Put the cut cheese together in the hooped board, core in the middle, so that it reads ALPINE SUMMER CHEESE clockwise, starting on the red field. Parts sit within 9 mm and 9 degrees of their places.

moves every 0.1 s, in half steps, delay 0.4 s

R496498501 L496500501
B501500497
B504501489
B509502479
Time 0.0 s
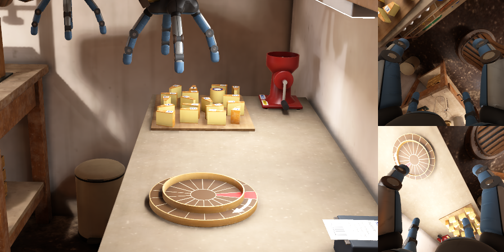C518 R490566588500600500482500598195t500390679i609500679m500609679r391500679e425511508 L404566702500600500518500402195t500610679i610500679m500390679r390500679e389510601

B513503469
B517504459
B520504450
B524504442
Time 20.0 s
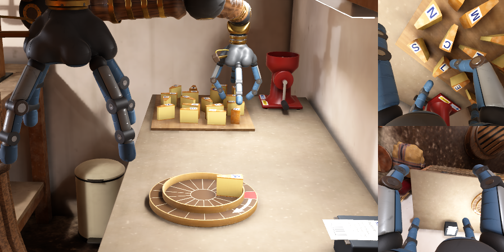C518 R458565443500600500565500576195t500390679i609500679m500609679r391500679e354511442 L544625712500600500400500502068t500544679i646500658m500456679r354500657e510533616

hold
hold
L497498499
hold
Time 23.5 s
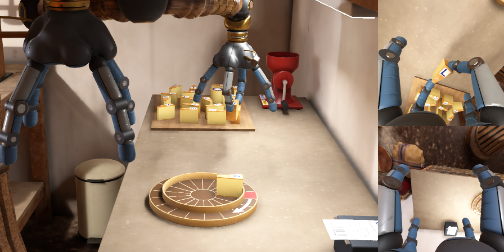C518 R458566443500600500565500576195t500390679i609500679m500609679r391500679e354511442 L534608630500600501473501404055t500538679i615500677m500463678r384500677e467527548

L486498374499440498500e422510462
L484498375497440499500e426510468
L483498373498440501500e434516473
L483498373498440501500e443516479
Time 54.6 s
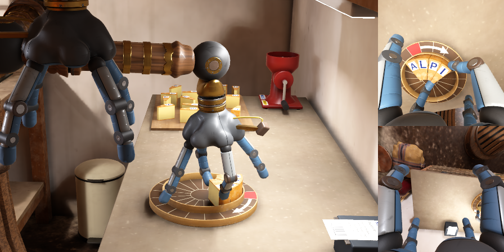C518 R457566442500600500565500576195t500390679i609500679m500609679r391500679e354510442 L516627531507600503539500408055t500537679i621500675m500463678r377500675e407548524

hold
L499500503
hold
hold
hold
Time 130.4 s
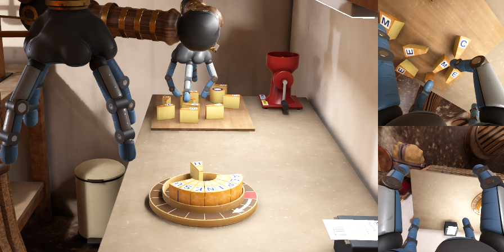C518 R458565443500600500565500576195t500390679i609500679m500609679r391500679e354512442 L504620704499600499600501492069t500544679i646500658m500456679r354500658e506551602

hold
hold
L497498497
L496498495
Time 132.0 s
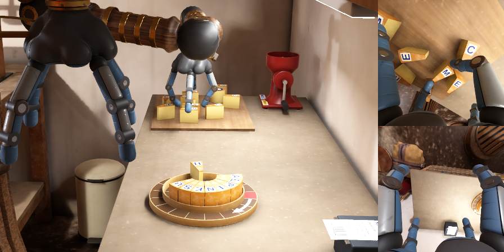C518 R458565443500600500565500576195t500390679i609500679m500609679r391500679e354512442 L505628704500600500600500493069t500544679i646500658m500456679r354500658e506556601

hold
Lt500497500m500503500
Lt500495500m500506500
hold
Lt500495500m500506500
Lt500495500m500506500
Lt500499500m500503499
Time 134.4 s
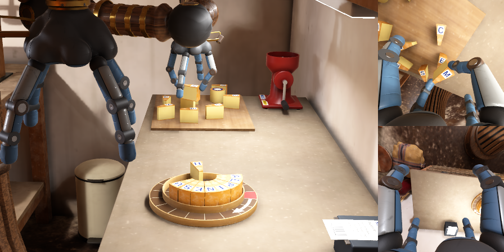C518 R458566443500600500565500576195t500390679i609500679m500609679r391500679e354512442 L504609682501600501592500460055t500538679i617500676m500463679r382500676e495545576

L491500377498556501500
L493498376498556501500
L491500377498556501500
L493498378498556501500e379502433
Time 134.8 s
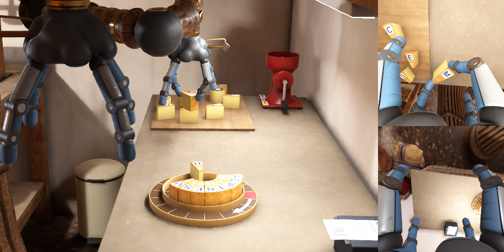C518 R458566443500600500565500576195t500390679i609500679m500609679r391500679e354512442 L502609655500600501566501425055t500538679i616500677m500463679r384500677e473546551

L493498378498556501500e384498448
L493500378498556501500e384500456
L493500378498556501500e387502464
L493500378498556501500e400502476
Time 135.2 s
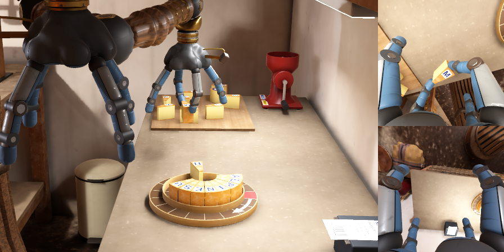C518 R458566442500600500565500576195t500390679i609500679m500609679r391500679e354512442 L500609627501600501528501404055t500538679i616500677m500463679r384500677e447547534

L494500380498556501500e405502481
L494500380498556501500e414500488
L494498380498556501500e426500493
L493498378498556501500e431498495
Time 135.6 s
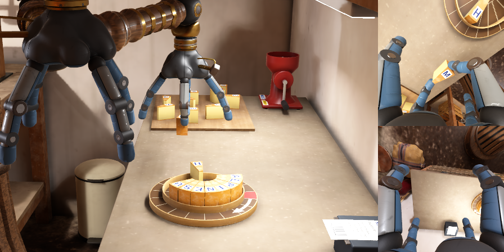C518 R457566442500600500565500576195t500390679i609500679m500609679r391500679e354511442 L499609598501600501485501401055t500538679i616500677m500463679r384500677e421547526

L492502379498556501500e441504499
L494498380498556501500e454500500
L495504394498550501500e466500501
L496508411498542501500
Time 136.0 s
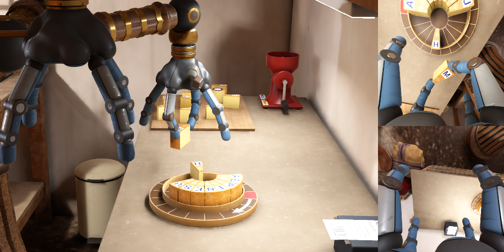C518 R457566442500600500565500576195t500390679i609500679m500609679r391500679e354512442 L498609571501600501444501417055t500538679i616500677m500463679r384500677e403548524

L498514442496528499500
L499520473496514499500
L500516494
hold
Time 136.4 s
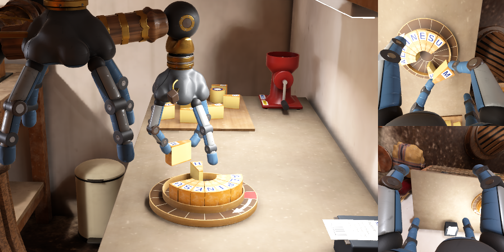C518 R457566442500600500565500576195t500390679i609500679m500609679r391500679e354512442 L496609545500600502416501446055t500538679i616500677m500463679r384500677e393548524

hold
hold
L499498503500500500500
hold
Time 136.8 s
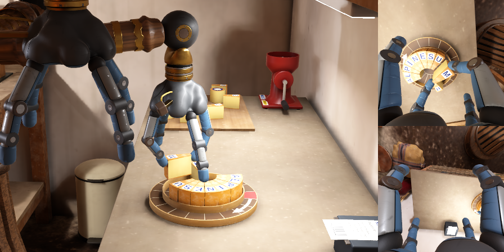C518 R458566443500600500565500576195t500390679i609500679m500609679r391500679e354512442 L496613538501600500411501455055t500538679i616500677m500463679r384500677e392550524

Re506498498 L501506504
L502518506499502503500
L502526506
L500532506
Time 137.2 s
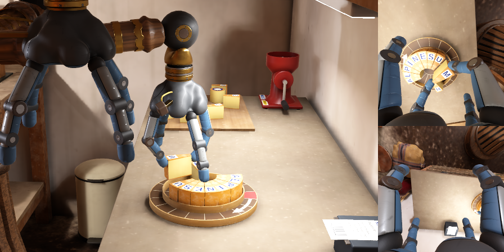C518 R457566442500600500565500576195t500390679i609500679m500609679r391500679e354512442 L496613538501600500411501455055t500538679i616500677m500463679r384500677e392549524

L501530502
L500530500
L500528500
L501524502
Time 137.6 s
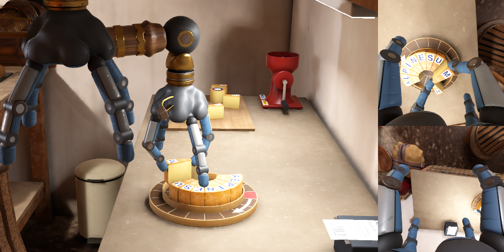C518 R457566442500600500565500576195t500390679i609500679m500609679r391500679e354511442 L496617539499600500410499456055t500538679i616500677m500463679r384500677e393552524

L501518502e504506501
L500512500
L498506501
L499502503
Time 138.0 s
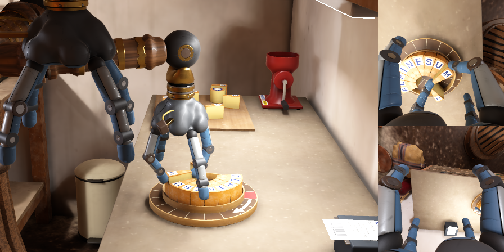C518 R457566442500600500565500576195t500390679i609500679m500609679r391500679e354511442 L496624539499600500410499456055t500538679i616500677m500463679r384500677e393556525

hold
hold
hold
hold
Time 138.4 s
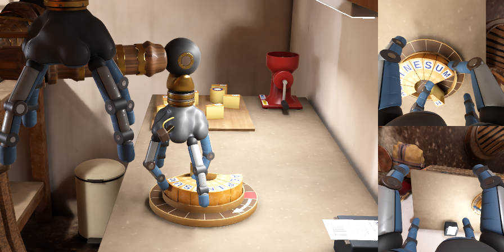C518 R457566442500600500565500576195t500390679i609500679m500609679r391500679e354511442 L496627538500600500410500456055t500538679i616500677m500463679r384500677e393556525

L500500506
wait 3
Lt500496498m500506498
Lt500499500m500501500
Lt500501500m500499500
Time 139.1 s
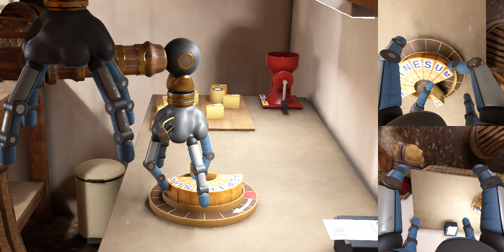C518 R457566442500600500565500576195t500390679i609500679m500609679r391500679e354511442 L496627539499600500410499456057t500539679i616500677m500462679r384500677e393556525

Lt500502500m500498500
Lt500502500m500498500
Lt500503500m500497500
Lt500504500i512500494m500496500r488500493
Li517500491r481500489
Li520500488r480500488
Li516500489r482500488
L501490502i513500490m500499500r488500491
L501474502i508500493r493500494
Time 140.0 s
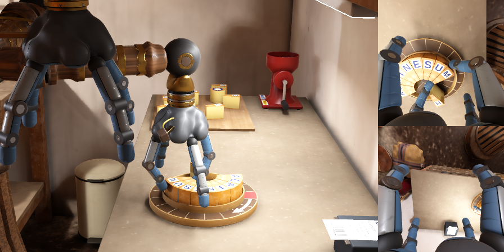C518 R457566442500600500565500576195t500390679i609500679m500609679r391500679e354511442 L496627539499600500410499456066t500543679i622500674m500458679r378500674e393556525

L500458506i505500496r496500497
L500446513
L500454532e514474498
L502478563500502500500e518490498
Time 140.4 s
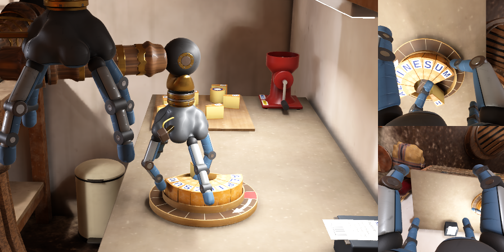C518 R457566442500600500565500576195t500390679i609500679m500609679r391500679e354511442 L496625539500600500410500456068t500544679i642500661m500456679r357500660e393555525

L505494593500506500500e534502499
L505500616501506502500e546506500
L504500627503506501500e551508500
L505500629502506499500e564508504
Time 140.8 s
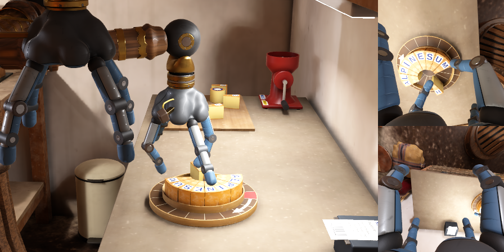C518 R457566442500600500565500576195t500390679i609500679m500609679r391500679e354511442 L496616546500600500410500457069t500544679i646500658m500456679r354500658e395550524

L505500629500506500500e571508504
L505500629502506499500e581506509
L505500629503506501500
L505500629503506501500
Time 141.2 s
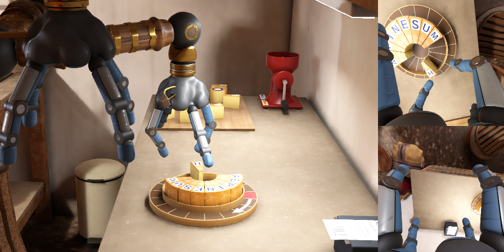C518 R458565443500600500565500576195t500390679i609500679m500609679r391500679e354511442 L497616569500600500408500461069t500544679i646500658m500456679r354500658e406551524

L505500629502504499500
L505500629500504500500
L505500629501506502500e618504545
L505500629503506501500e617502556
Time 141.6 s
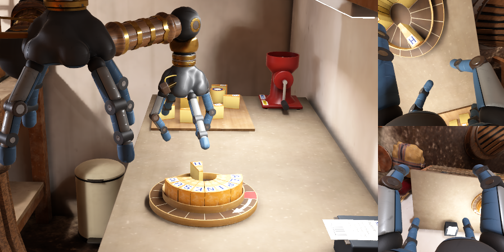C518 R457566442500600500565500576195t500390679i609500679m500609679r391500679e354511442 L498616597500600500406500466069t500544679i646500658m500456679r354500658e426552527

L505500629502506499500e616506565
L505500629502506499500e612508571
L505500629502506499500e609506582
L505500629502506499500e603506590
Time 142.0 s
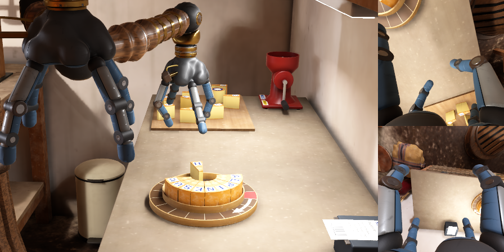C518 R457565442500600500565500576195t500390679i609500679m500609679r391500679e354511442 L500616625499600499405499470069t500544679i646500658m500456679r354500658e453552537

L504500627502506499500e595506597
L506500627502506499500e587508604
L504500627502506499500e579504607
L502500628502506499500
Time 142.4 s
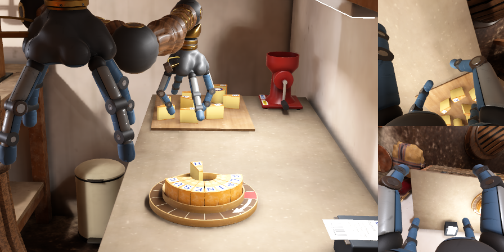C518 R458566443500600500565500576195t500390679i609500679m500609679r391500679e354511442 L501616653500600499403499475069t500544679i646500658m500456679r354500658e479553557

L503498625502504499500
L503496625502504499500
L503498625501506497500e543500617
L504500627501506497500e534498617
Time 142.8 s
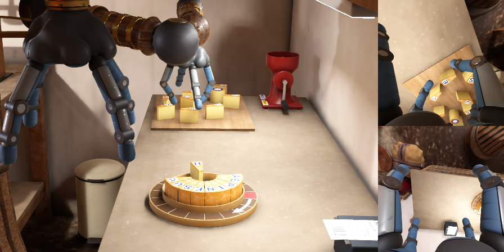C518 R458566443500600500565500576195t500390679i609500679m500609679r391500679e354511442 L502616681499600499402499480069t500544679i646500658m500456679r354500658e498553583

L503500625502506499500e526500616
L503498625504506499500e518498612
L505502618503506497500
L505510604501506497500
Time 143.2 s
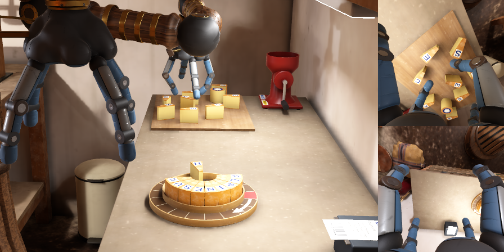C518 R458565443500600500565500576195t500390679i609500679m500609679r391500679e354511442 L503616710500600499401499484069t500544679i646500658m500456679r354500658e509552612

L503518579
L502524546504502499500
L501520516
L501508502
